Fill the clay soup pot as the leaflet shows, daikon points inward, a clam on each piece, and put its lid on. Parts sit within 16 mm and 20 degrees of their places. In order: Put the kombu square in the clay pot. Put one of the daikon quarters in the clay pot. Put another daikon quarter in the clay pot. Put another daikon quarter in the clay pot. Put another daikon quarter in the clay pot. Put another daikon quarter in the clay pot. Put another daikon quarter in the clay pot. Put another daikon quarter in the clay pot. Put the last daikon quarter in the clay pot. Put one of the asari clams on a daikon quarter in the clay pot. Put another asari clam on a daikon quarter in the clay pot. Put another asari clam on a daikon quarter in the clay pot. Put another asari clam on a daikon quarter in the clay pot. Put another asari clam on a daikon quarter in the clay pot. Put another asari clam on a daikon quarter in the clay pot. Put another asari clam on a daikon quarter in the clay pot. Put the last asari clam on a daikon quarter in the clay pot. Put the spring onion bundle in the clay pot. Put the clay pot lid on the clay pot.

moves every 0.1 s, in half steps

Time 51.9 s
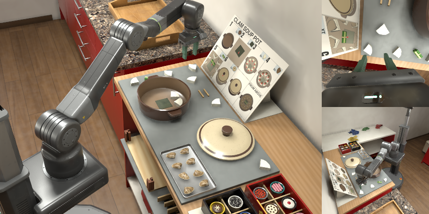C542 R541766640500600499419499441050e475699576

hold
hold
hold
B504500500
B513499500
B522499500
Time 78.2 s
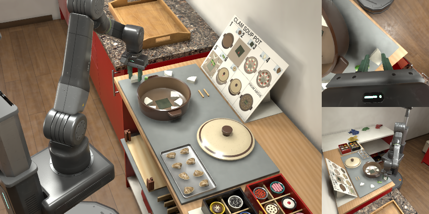C542 R479780614500600500408500540035e443657558

R528398465500522500500
R545410444500528500500
R559434426500530500500
R566472416500530500500
R565512418500528500500
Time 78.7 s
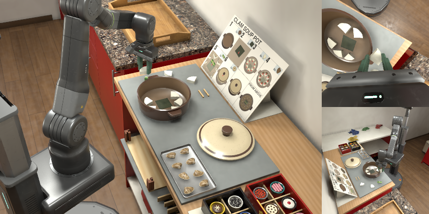C542 R492760599500600500421500561035e443649540

R549552437498524499500
R530580461498520499500
R513586482
R504576493
R499556497
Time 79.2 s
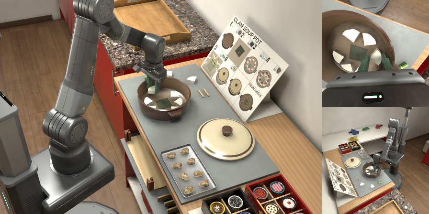C542 R500779589500600500430500572035e452654546

R498538499
R498518499
R498506499
hold
hold
R498498499500500500510
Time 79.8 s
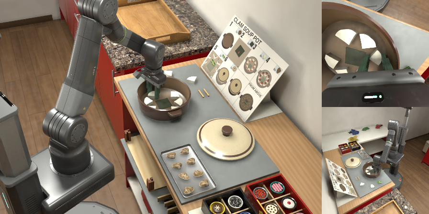C542 R500785589500600500430500572035e454656549

R499498497500500500506
hold
hold
R498498499
hold
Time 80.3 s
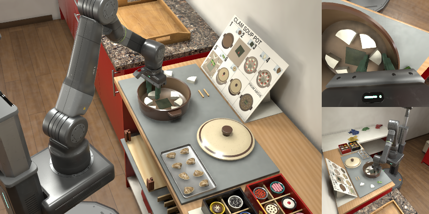C542 R500784589500600500430500572041e454656549

hold
hold
R499460497
R502422501500502500500
R517402511501506498500
R540406524500510500509
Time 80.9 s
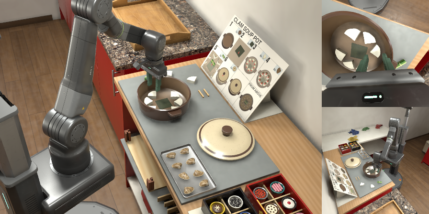C542 R502771590500600500432500573041e450652543

R569432545500516500500
R593466561500522500500
R604500569500526500500
R606520570500526500500
R603534566500524500500
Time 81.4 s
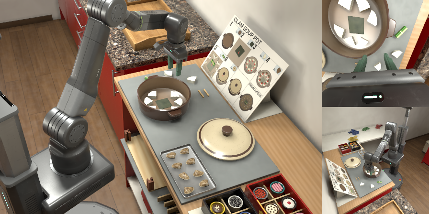C542 R526763607500600499448500585050e463661554

R596542563501522498500
R581544553501516498500
R562542542503510499500
R535540524503506499500
R512534508
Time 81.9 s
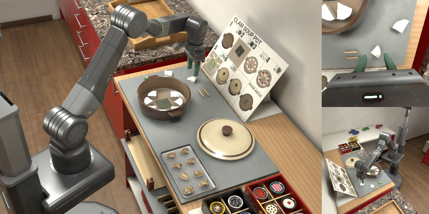C542 R545775620500600500460500592050e478680566

R500520500
hold
hold
hold
R499520497500502500500
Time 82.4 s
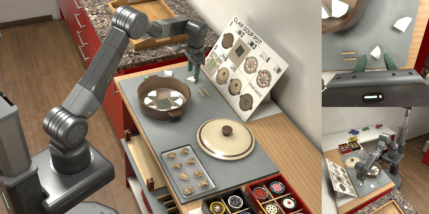C542 R545778620500600500460500592050e479681567

R499540497
R498544499
R498532499
R498516499
R499504497
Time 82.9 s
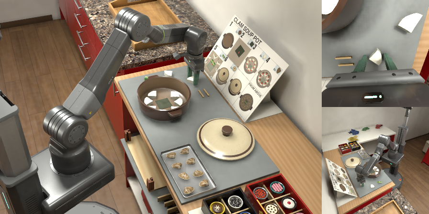C542 R545787620500600500461500592050e480684569

hold
R499498497500500500484
hold
hold
hold
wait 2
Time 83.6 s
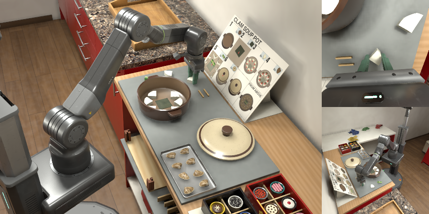C542 R545787620500600500461500592035e480684569

R487468491500502500497
R472436480500506500508
R451414463500514500500
R434416448500520500500
R423424440500526500500
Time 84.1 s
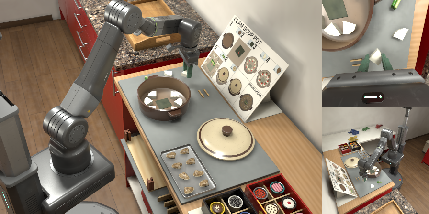C542 R536771612500600500470500595035e471670560

R414438435499530502500
R412464434499530502500
R416492434500528500500
R433532447500522500500
R453566464499518502500
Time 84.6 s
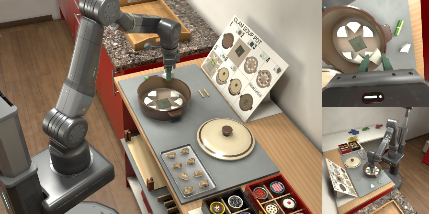C542 R514766596501600501495499600035e456655546

R478582482499512502500
R492576494500506500500
R496560498
R498540499
R499520497
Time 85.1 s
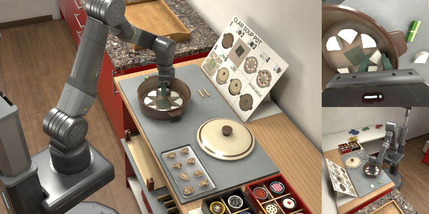C542 R511784594500600500500500600035e460659552

hold
hold
hold
R500498500500500500510
R500498500500500500506
hold
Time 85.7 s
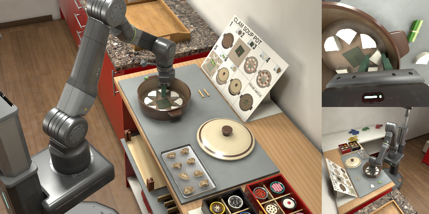C542 R512784594500600500500500600035e461660553

hold
hold
hold
hold
hold
R499466497
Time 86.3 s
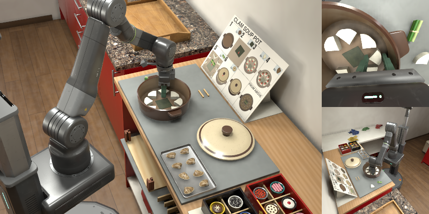C542 R512784594500600500500500600041e461660553

R498432499500502500500
R499408506500514500500
R503404517500528500509
R508420542500540500500
R511448568500550500500
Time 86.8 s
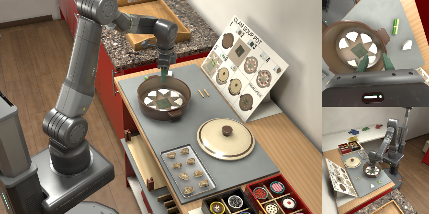C542 R512763598500600500519500598045e455654546

R515488592500560500500
R519518603500566500500
R520540601500564500500
R516548590502556501500
R512550571502542501500
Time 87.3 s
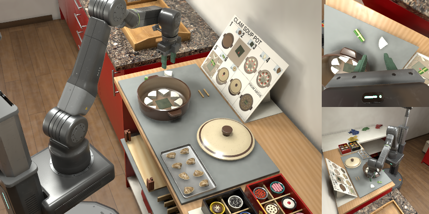C542 R517768624500600499569501573050e461667564

R510546552501528498500
R506540528501516498500
R500532509
R499518497
hold
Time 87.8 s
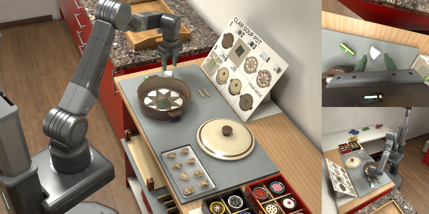C542 R518778632500600499578500562050e464674571

hold
hold
R498518499500498500500
R498538499
R499544497500498500500
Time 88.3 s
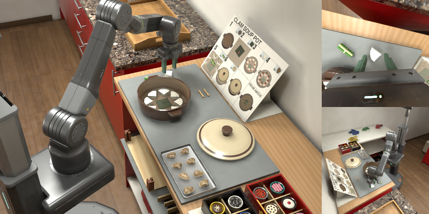C542 R518782631500600499578501563050e464676572

R499532497
R499516497
hold
hold
R499498497502500501484
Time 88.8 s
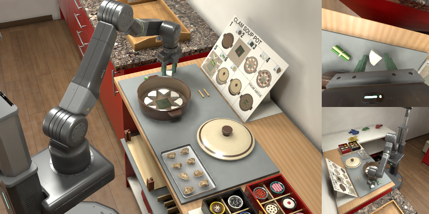C542 R518787631500600500577500564050e465678574

hold
R499498497500500500500
hold
hold
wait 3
R499462493500498500497
